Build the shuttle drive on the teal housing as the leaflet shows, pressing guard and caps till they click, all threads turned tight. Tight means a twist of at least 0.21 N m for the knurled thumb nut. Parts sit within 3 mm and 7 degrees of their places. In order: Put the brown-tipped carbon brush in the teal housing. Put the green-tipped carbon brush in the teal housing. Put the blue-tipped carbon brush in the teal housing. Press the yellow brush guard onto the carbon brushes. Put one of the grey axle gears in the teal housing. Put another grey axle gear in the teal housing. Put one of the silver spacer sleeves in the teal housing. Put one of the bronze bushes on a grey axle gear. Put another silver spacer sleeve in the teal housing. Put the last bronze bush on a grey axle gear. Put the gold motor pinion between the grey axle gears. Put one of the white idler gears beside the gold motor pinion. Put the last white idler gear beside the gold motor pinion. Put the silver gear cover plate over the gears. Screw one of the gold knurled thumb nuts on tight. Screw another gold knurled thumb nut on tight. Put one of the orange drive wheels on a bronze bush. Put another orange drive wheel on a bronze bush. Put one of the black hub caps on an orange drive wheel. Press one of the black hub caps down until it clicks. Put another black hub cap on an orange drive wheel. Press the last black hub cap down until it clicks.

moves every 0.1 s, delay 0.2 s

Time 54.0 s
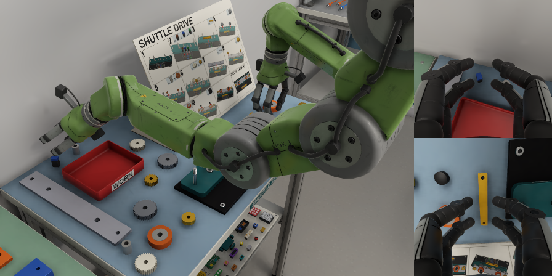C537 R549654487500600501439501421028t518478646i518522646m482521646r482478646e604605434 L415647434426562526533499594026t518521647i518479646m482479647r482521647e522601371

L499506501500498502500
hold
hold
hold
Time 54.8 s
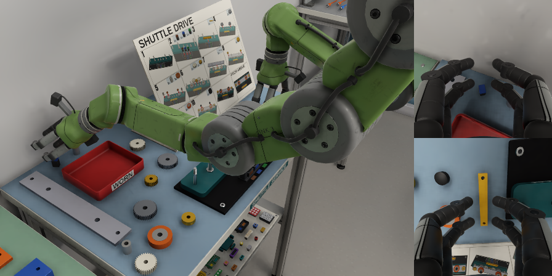C537 R549654487500600501439501421028t518478646i518522646m482521646r482478646e604605434 L410652435421558521525500597026t518521647i518479646m482479647r482521647e519599375

L500506499t500495500i500505500m500505500r500495500
L500502499t500495500m500505500r500495500
L501500499t500495500i500505500m500505500r500495500
L502501499t500495500i500505500m500505500r500495500
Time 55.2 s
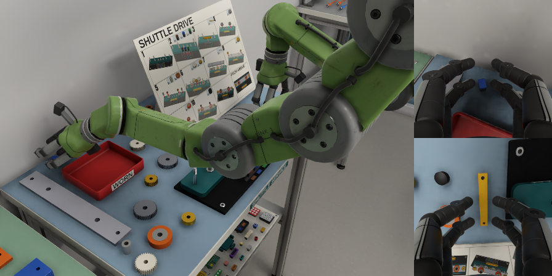C537 R549654487500600501439501421028t518478646i518522646m482521646r482478646e604605434 L410657435422558523528500596021t518518647i518481647m482481647r482519647e518600375

Lt500495500i500505500m500505500r500495500
L501501499t500495500i500505500m500505500r500495500
Lt500495500i500505500m500501500r500499500
Lt500495500i500505500
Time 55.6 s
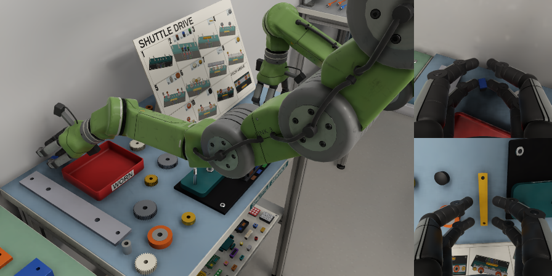C537 R549654487500600501439501421028t518478646i518522646m482521646r482478646e604605434 L410657435422558523528500596009t518511647i518487647m482486647r482514647e518600375

Lt500496500i500505500m500500499r500500499
Lt500499500i500501500m500503499r500497499
L500498499t500495497i500508496m500511496r500489496
L501491499t500488493i500518490m500521491r500479491
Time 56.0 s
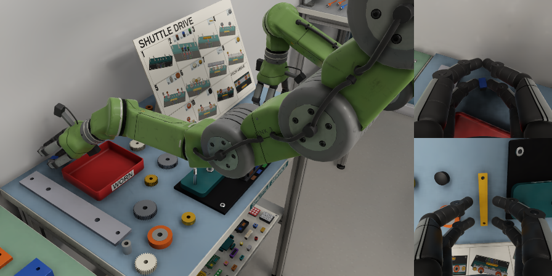C537 R549654487500600501439501421028t518478646i518522646m482521646r482478646e604605434 L411658435422558523528500596000t518506647i518492647m482487647r482514647e518600375

L505482499500502500500t500487493i500520489m500522489r500478489
L519473498500509500500t500495497i500509495m500512495r500488495
L535469497500516500500t500500499i500502499m500505498r500495498e530517472
L551472495500523500500
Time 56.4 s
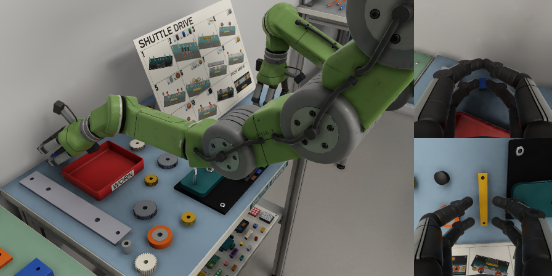C537 R549654488500600501439501421028t518478646i518522646m482521646r482478646e604605434 L411655435422558524529500596000t518504645i518494646m482489646r482511646e520601374

L560476496500529500500t500499499i500502499m500506498
L566483496500532500500i500502499
L567486497501533501500
L567490498501534500500
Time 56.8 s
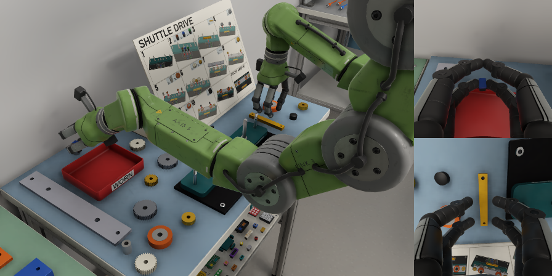C537 R549654487500600501439501421028t518478646i518522646m482521646r482478646e604605434 L430644434432559545555500583000t518506645i518493646m482488647r482512646e535607361

L566491498500534500500
L567493498500534500500
L568495498500534500500
L568495498501534499500
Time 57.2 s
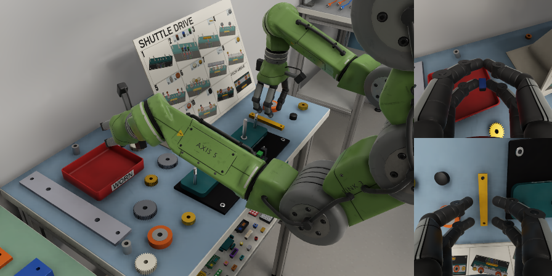C537 R549654487500600501439501421028t518478646i518522646m482521646r482478646e604605434 L458639435459558570586501550000t518506645i518493646m482488647r482512646e549610350

L568496498501534499500i500503499
L568498498500534499500
L568500499500535499500t500498500
L567503499500534499500
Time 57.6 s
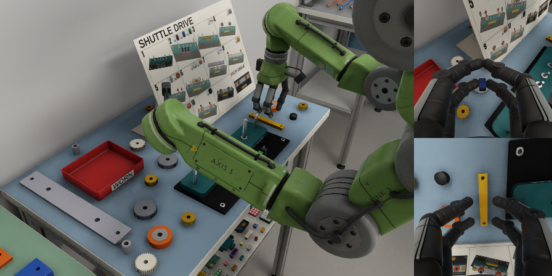C537 R549654487500600501439501421028t518478646i518522646m482521646r482478646e604605434 L486637435493558581600501507000t518506645i518493646m482488647r482512646e556609345

L566505499500534499500t500497500i500503499e499501501
L563509499499532499500e497502502
L558514500499529499500e496502503
L545520500500523499500t500498499e496502503
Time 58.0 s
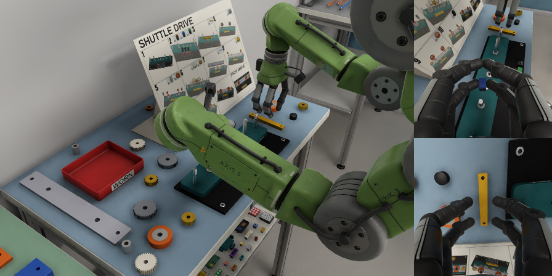C537 R549654487500600501439501421028t518478646i518522646m482521646r482478646e604605434 L514638435530558576593501462000t518506646i518493646m482488647r482512646e558609344

Re500499500 L531523499500516499500e497504503
L517521499500509499500
L507515499
L501508499
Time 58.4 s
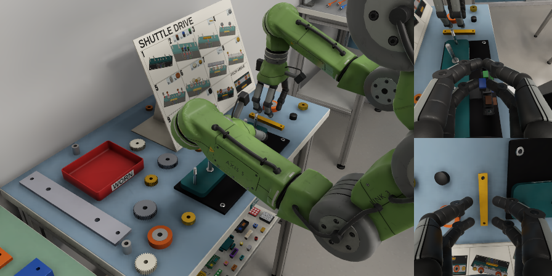C537 R549654488500600501439501421028t518478646i518522646m482521646r482478646e604605434 L533645435553558562576501435000t518506646i518493646m482488647r482512646e557610344

hold
hold
L501499500
hold
